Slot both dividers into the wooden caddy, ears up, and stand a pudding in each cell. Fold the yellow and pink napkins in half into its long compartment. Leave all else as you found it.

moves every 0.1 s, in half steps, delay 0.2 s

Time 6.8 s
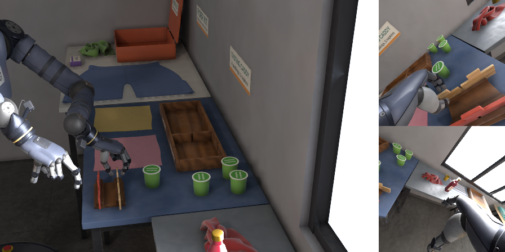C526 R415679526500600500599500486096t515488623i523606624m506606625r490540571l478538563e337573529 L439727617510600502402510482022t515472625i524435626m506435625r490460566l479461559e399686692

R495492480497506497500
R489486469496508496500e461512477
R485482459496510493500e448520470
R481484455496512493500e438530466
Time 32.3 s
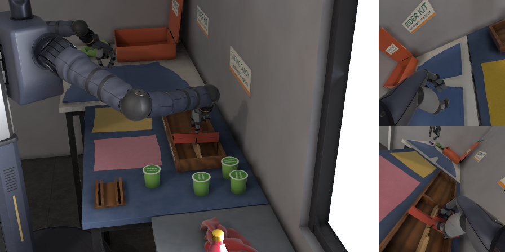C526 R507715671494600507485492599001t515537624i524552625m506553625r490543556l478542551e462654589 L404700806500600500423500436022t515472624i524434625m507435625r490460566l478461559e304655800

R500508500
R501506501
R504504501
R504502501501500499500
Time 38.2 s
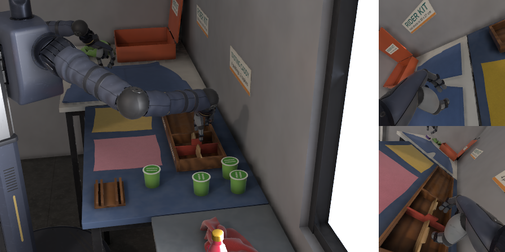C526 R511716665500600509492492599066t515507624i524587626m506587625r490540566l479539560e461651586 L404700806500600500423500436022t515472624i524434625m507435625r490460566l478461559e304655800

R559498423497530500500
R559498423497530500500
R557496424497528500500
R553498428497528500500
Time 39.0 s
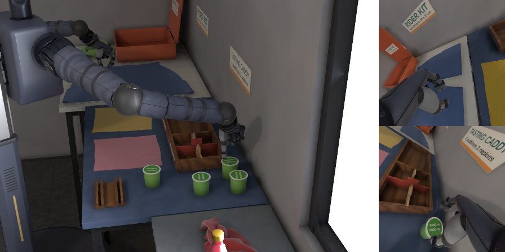C526 R535717634501600506532494595074t515502624i524591626m506591625r490540566l479539560e458647582 L404700806501600500423500436022t515472624i524434625m507435625r490460566l478461559e304655800

R501514501
hold
hold
R499508499499500499500
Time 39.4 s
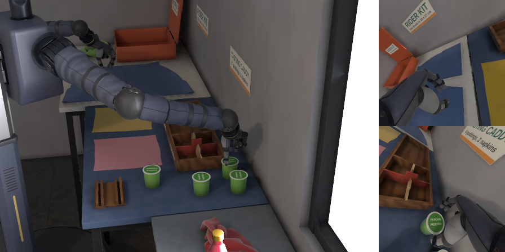C526 R536721633501600506533494594074t515502624i524591626m506591625r490540566l479539560e459650584 L404700806500600500423500436022t515472624i524434625m507435625r490460566l478461559e304655800

R499520499e503500503
R499532501
R500536500
R499534499
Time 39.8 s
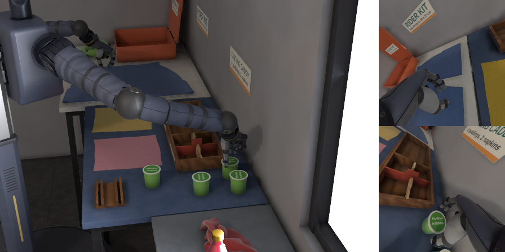C526 R536724633502600505533495594074t515502624i524591626m506591625r490540566l479539560e459650584 L404700806500600500423500436022t515472624i524434625m507435625r490460566l478461559e304655800

R500524500
R499512501
hold
hold
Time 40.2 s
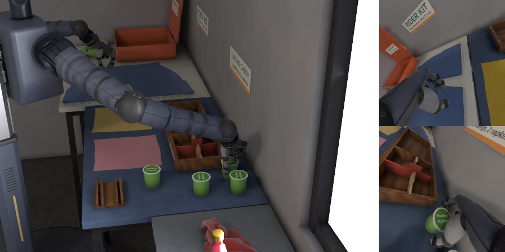C526 R536730633502600505533494594074t515502624i524591626m506591625r490540566l479539560e460654586 L404700806500600500423500436022t515472624i524434625m507435625r490460566l478461559e304655800

Rt500506500i500497500m500496500
Ri500496500m500495500
Rt500506500i500496500m500495500
Rt500505500i500496500m500495500
Rt500505500i500496500m500495500
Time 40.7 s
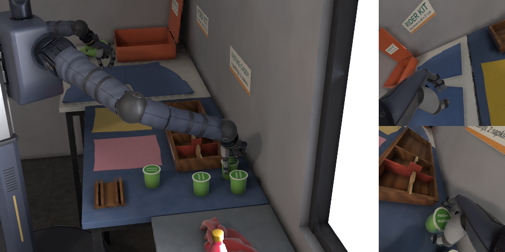C526 R536730633502600505533495594066t515507624i524588626m506587625r490540566l479539560e460654586 L404700806500600500423500436022t515472624i524434625m507435625r490460566l478461559e304655800

Rt500505500i500496500m500495500
Rt500504500i500496500m500495500
Rt500504500i500495500m500495500
Rt500504500i500495500m500495500
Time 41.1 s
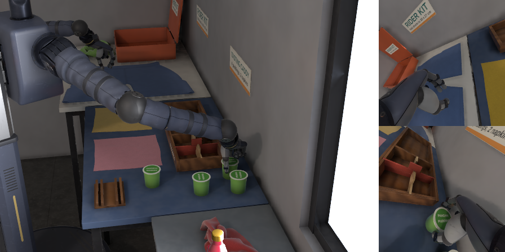C526 R536730633502600505533495594056t515512624i524584626m506582625r490540566l479539560e460654586 L404700806500600500423500436022t515472624i524434625m507435625r490460566l478461559e304655800

Rt500499500i500495500m500501500
R500500497t500501500i500499500m500499500
Rt500507499i500498499m500497499r500500499l500500499
R499498499t501513498i499495499m500493498r500500497l501500497
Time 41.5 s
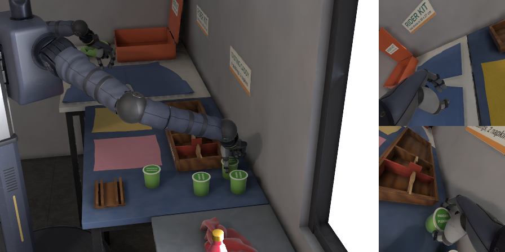C526 R536730633502600505533495594051t515513624i524579626m506580625r490540566l479539560e460654586 L404700806500600500423500436022t515472624i524434625m507435625r490460566l478461559e304655800

R500488500t501515498i499493499m500492498
R500476500r500500497l501501497
R500460500t501514498i499492499r500500497l501500497
R499446501l500500498
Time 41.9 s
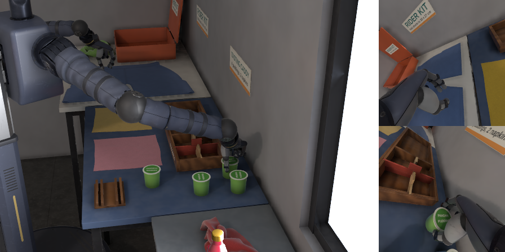C526 R536729632502600505533495594048t515516624i524579625m506579625r491540563l479539557e460654586 L404700806500600500423500436022t515472624i524434625m507435625r490460566l478461559e304655800

R500428506m500492499r499500497l500500498
R497420511
R488430528t500515498r500501497l500501498
R478452552
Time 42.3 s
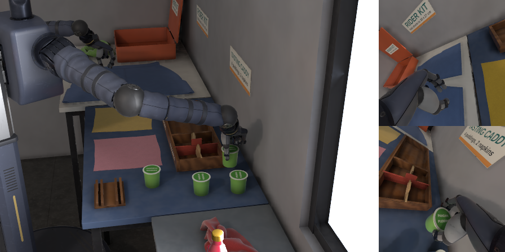C526 R536718633502600505533495594048t515515624i524578625m506578625r490540560l479539554e459647583 L404700806500600500423500436022t515472624i524434625m507435625r490460566l478461559e304655800

R471476573
R467492589r499501498l500501499
R462498596
R461498597
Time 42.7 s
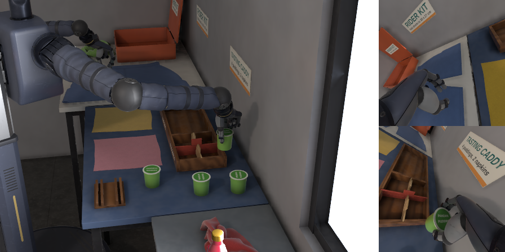C526 R531707646502600505533495594048t515515624i524578625m506578625r490541558l479540552e458642581 L404700806500600500423500436022t515472624i524434625m507435625r490460566l478461559e304655800

R462500596r500502499l500501499
R462500593500502500500
R464504589
R467510580e518526533
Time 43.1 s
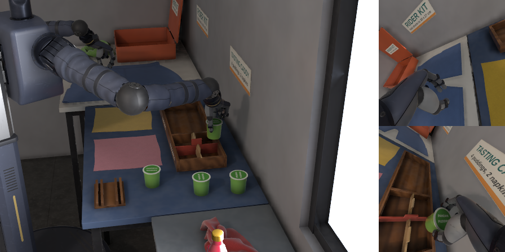C526 R522707667502600505533495594048t515515624i524578625m506578625r490543556l478542551e460647585 L404700806500600500423500436022t515472624i524434625m507435625r490460566l478461559e304655800

R477526559e514524528
R487540535
R494538514
R499528501
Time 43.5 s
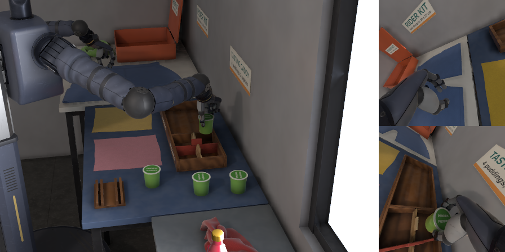C526 R516710682502600504534495594048t515515624i524578625m506578625r490543556l478542551e464653592 L404700806500600500423500436022t515472624i524434625m507435625r490460566l478461559e304655800

R499516499
hold
hold
hold
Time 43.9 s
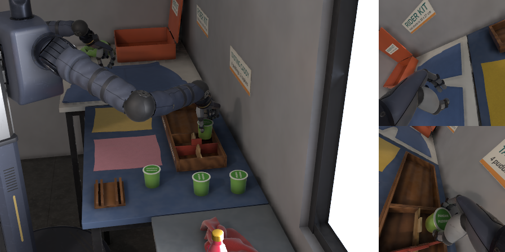C526 R515717684502600505534495594048t515515624i524578625m506578625r490543556l478542551e464656593 L404700806500600500423500436022t515472624i524434625m507435625r490460566l478461559e304655800

R499508499
R497518500499498499500
R499528501497498497500
R500534500
R500536500
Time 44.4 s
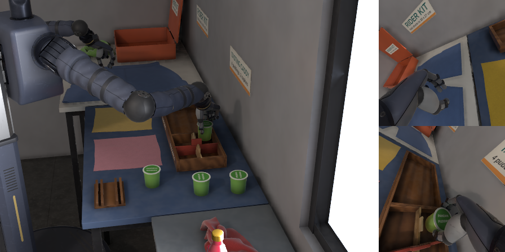C526 R515719684502600504533495594048t515515624i524578625m506578625r490543556l478542551e464657594 L404700806500600500423500436022t515472624i524434625m507435625r490460566l478461559e304655800

R499530499
R500520500
R499512499
R499506499
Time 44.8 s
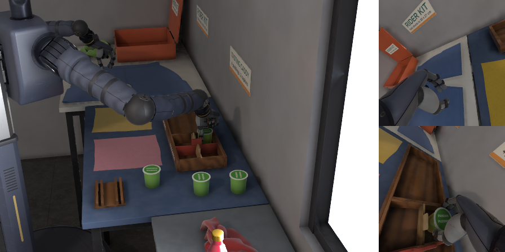C526 R515727684503600503533496594048t515515624i524578625m506578625r490543556l478542551e464660595 L404700806500600500423500436022t515472624i524434625m507435625r490460566l478461559e304655800

hold
R499500501
hold
Rt501511499i500495500m500494499
Rt500504500i500498500m500498500
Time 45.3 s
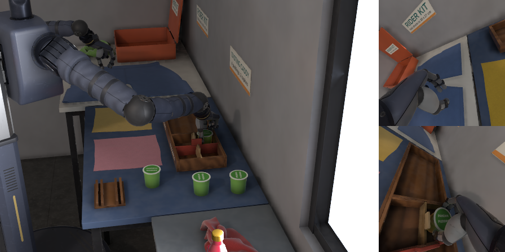C526 R515728683503600503533496594048t515515624i524578625m506578625r490543556l478542551e464661595 L404700806500600500423500436022t515472624i524434625m507435625r490460566l478461559e304655800

Rt500499500i500501500m500501500
R500500500t500498500i500502500m500502500
Rt500497500i500504500m500503500
Rt500496500i500504500m500504500
Rt500489500i500511500m500511500r500498504l500498504
Rl500499503
Rt500490500r500498507l501498505
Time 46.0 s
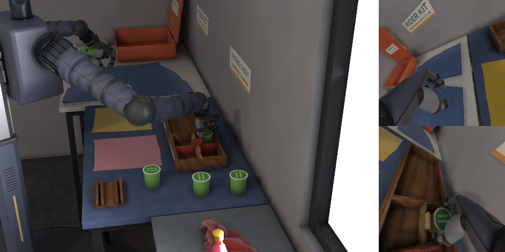C526 R515728684503600503533496594057t515511624i524583625m506583626r490543556l478542551e464661595 L404700806500600500423500436022t515472624i524434625m507435625r490460566l478461559e304655800

R500500497r500500504l501500503
Rt499491499i500505500r500500504l500500503
Ri500506500l500500502
R500498497t499491499i500507500r500500502
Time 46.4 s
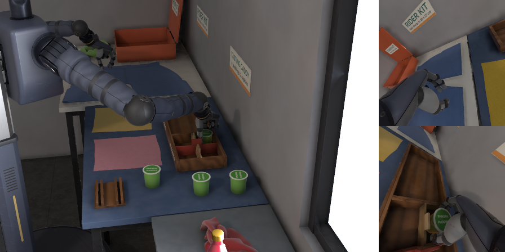C526 R515728684503600503533496594069t516506625i524587626m506591626r490541563l478540557e464661596 L404700806500600500423500436022t515472624i524434625m507435625r490460566l478461559e304655800

R500490497t498490498i500508499r500500502l500500501
R500476497t498490498l500500501
R500454494t497490498i501508499r500499501
R500442492t497493498i500499500
R499448479i500497501l501499501
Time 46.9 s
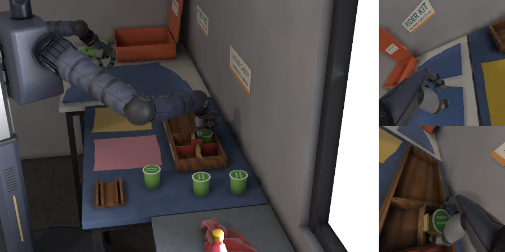C526 R515726684503600503533496594076t517502624i523594625m506591626r490541566l478540558e464660595 L404700806500600500423500436022t515472624i524434625m507435625r490460566l478461559e304655800

R497464463t498498499i500496500
R495484438t500505501
R494494419t501506502
R492498407t501505501
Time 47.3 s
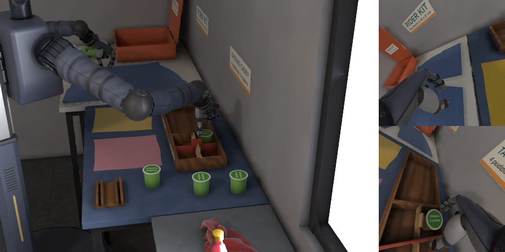C526 R515716679503600503533496594081t514496623i523592626m506591626r490540566l479539559e463654590 L404700806500600500423500436022t515472624i524434625m507435625r490460566l478461559e304655800

R492500401501500501500
R494500400
R494500400
R492500398
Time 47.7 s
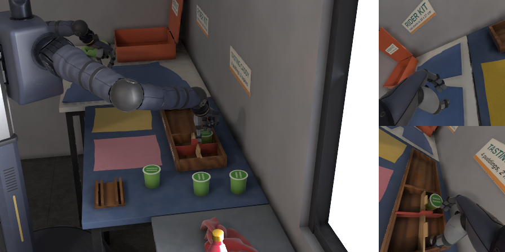C526 R513715659503600504533495594074t515502624i524591625m506591626r490540566l479539560e456640579 L404700806500600500423500436022t515472624i524434625m507435625r490460566l478461559e304655800

R492500398501500501500
R492500398
R494498400e469478480
R492500401e466492477
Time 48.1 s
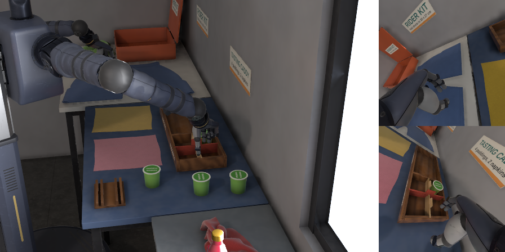C526 R512715639503600504534495594074t515502624i524591625m506591626r490540566l479539560e451624574 L404700806500600500423500436022t515472624i524434625m507435625r490460566l478461559e304655800

R492502407501500501500e472502480
R494512425e480510486
R496522448e493516493
R497528472e501516499
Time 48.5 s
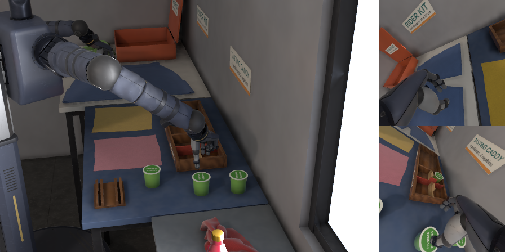C526 R511715615503600505534494594074t515502624i524591625m506591626r490540566l479539560e444621570 L404700806500600500423500436022t515472624i524434625m507435625r490460566l478461559e304655800

R499526490e503516500
R499516501
hold
hold
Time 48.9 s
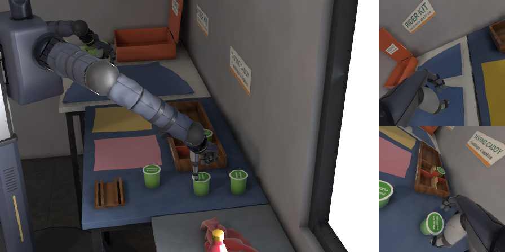C526 R510720607502600505534494594074t515502624i524591625m506591626r490540566l479539560e444625569 L404700806500600500423500436022t515472624i524434625m507435625r490460566l478461559e304655800

hold
R501508499
R503520500499500501500
R503532500
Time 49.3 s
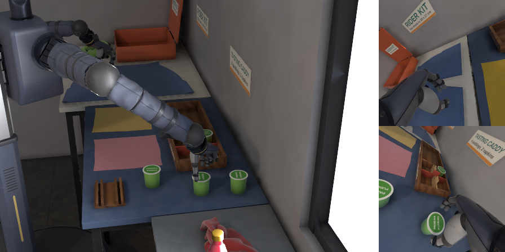C526 R510721607502600505534494594074t515502624i524591625m506591626r490540566l479539560e444625569 L404700806500600500423500436022t515472624i524434625m507435625r490460566l478461559e304655800

R500538500
R501532499
R500522500
R500512500
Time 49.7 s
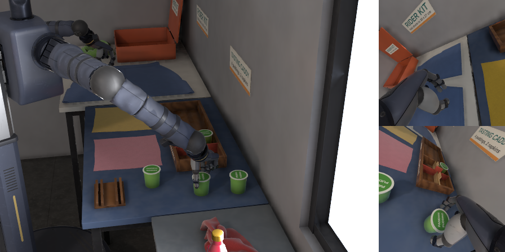C526 R511727607501600504534495594074t515502624i524591625m506591626r490540566l479539560e446629570 L404700806500600500423500436022t515472624i524434625m507435625r490460566l478461559e304655800

hold
hold
hold
Rt500506500i500494500m500495499
hold
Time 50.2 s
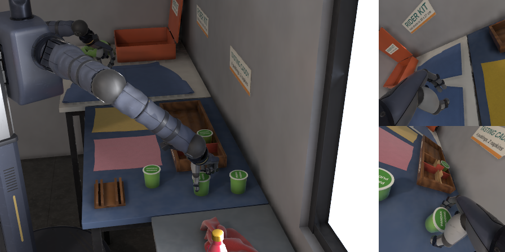C526 R511730607502600505534495594074t515502624i524591625m506591626r490540566l479539560e447632571 L404700806500600500423500436022t515472624i524434625m507435625r490460566l478461559e304655800

Rt500506500i500494500m500495500
Rt500505500i500494500m500495500
Rt500505500i500494500m500495500
Rt500505500i500495500m500495500
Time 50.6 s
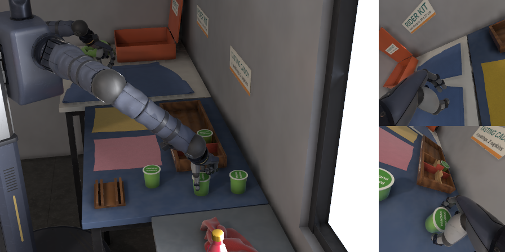C526 R511730607502600505534495594062t515508624i523584625m506586625r490540566l479539560e447632571 L404700806500600500423500436022t515472624i524434625m507435625r490460566l478461559e304655800

Rt500504500i500495500m500495500
Rt500504500i500499500m500496500
R499500499t500499500i500501500m500495500
Rt500501500i500499500m501500500
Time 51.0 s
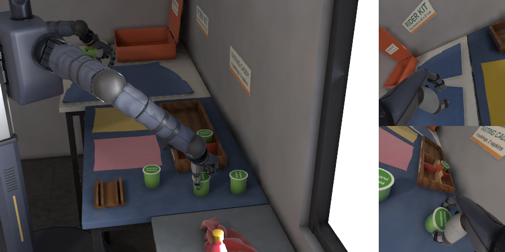C526 R511730607502600505534495594051t515513624i524579625m506580625r490540566l479539560e447632571 L404700806500600500423500436022t515472624i524434625m507435625r490460566l478461559e304655800

Rt501506500i500496500m500498500r500500499l500500499
Rt501513499i500493500m500496499r500500497l500500497
Rt501515498i499493499m500493498l501500497
Ri499493499r500500497
Rt501514498i499491499m500492499r500500497l501501498
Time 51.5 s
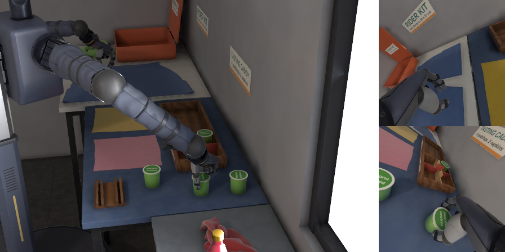C526 R511730607502600504534495594049t515515624i524579625m506579625r490540565l479539558e447631571 L404700806500600500423500436022t515472624i524434625m507435625r490460566l478461559e304655800

Rl501500498
R500492500r500500497l500500498
R500480500i499492499r500500497l500500498
R500464500
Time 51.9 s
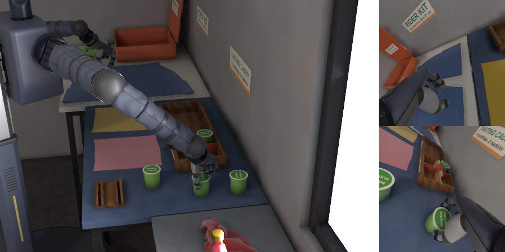C526 R511730607502600504534495594048t515515624i524578625m506578625r490540561l479539555e447632571 L404700806500600500423500436022t515472624i524434625m507435625r490460566l478461559e304655800

R500448500t501515498r500501498l500501498
R499432504
R497418508e463478480
R494424528r500501499l500501499
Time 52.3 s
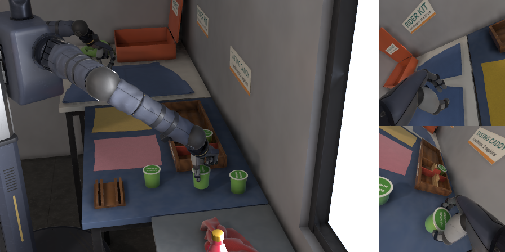C526 R511721607502600504534495594048t515515624i524578625m506578625r490540558l479540552e444629568 L404700806500600500423500436022t515472624i524434625m507435625r490460566l478461559e304655800

R488448556
R484472580
R481490597r499501499l500501499
R479498607
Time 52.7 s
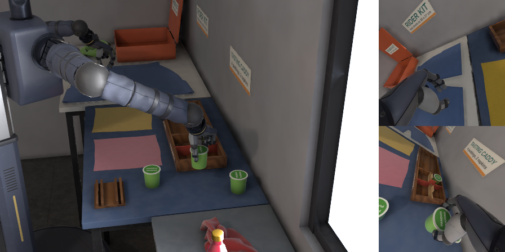C526 R509708616502600504534495594048t515515624i524578625m506578625r490541557l478541551e438624565 L404700806500600500423500436022t515472624i524434625m507435625r490460566l478461559e304655800

R478500609
R478498606
R478498606
R476498607
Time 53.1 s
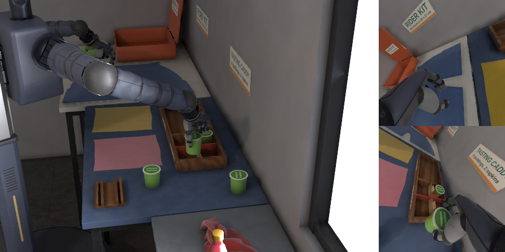C526 R504707640502600504533496594048t515515624i524578625m506578625r490542556l478542551e442624568 L404700806500600500423500436022t515472624i524434625m507435625r490460566l478461559e304655800

R478498609
R479500604
R481504600
R484514583
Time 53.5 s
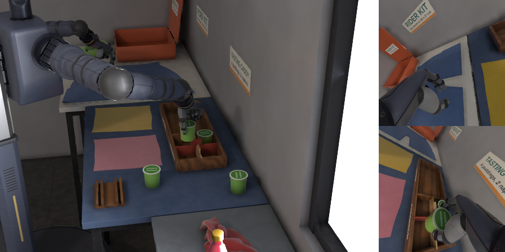C526 R499707663502600504533495594048t515515624i524578625m506578625r490542556l478542551e451631574 L404700806500600500423500436022t515472624i524434625m507435625r490460566l478461559e304655800

R488532556
R493542530
R497538511
R499524501
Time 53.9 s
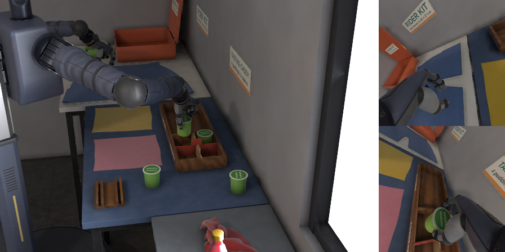C526 R495711679502600504534495594048t515515624i524578625m506578625r490542556l478542551e460641582 L404700806500600500423500436022t515472624i524434625m507435625r490460566l478461559e304655800

R499510499
hold
hold
R500508500
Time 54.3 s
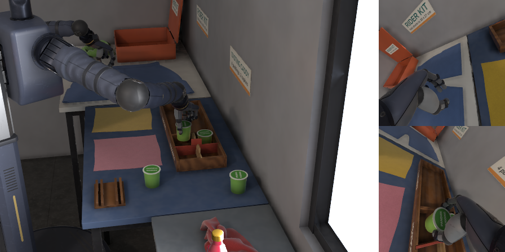C526 R495717680502600505534495594048t515515624i524578625m506578625r490542556l478542551e461644584 L404700806500600500423500436022t515472624i524434625m507435625r490460566l478461559e304655800

R500518500499502499500
R500528500
R500536500
R499536499
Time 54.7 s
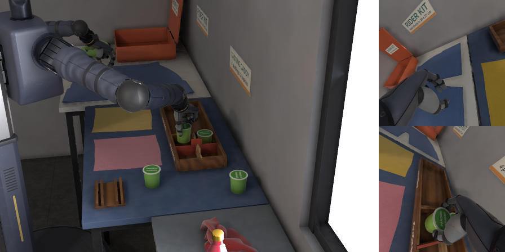C526 R495720680502600504534495594048t515515624i524578625m506578625r490542556l478542551e461644585 L404700806500600500423500436022t515472624i524434625m507435625r490460566l478461559e304655800

R499530499
R500522500e507502510
R499512499e504496504
R500504500e500500500 L500500500
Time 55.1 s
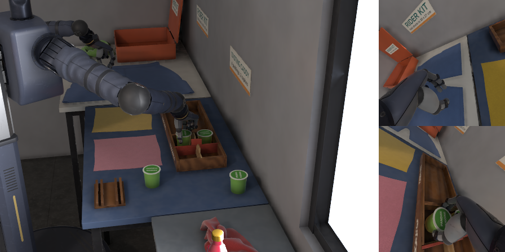C526 R495727680502600504534496594048t515515624i524578625m506578625r490542556l478542551e462648586 L404700806500600500423500436022t515472624i524434625m507435625r490460566l478461559e304655800

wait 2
Rt500511499i500494500m500495499r500501500
Rt500504500i500498500m500498500
Rt500499500i500501500m500501500r500499500
Rt500498500i500502500m500502500r500499500
Rt500497500i500503500m500503500
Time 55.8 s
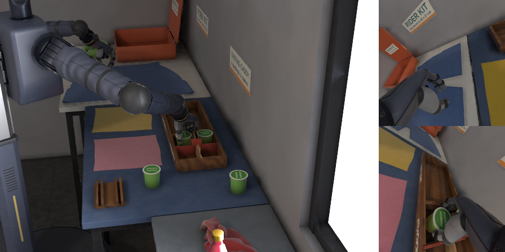C526 R495728680502600504534495594051t515513625i524579626m506579626r490542556l478542551e462647587 L404700806500600500423500436022t515472624i524434625m507435625r490460566l478461559e304655800

Rt500496500i500504500m500504500
Rt500489500i500511500m500511500r500500503l500498504
Rt500491500m500510500r500499504l500499503
Rr500499507l501498505
Rl501499502
R500498500t500497500i500503500r500500504l500500502
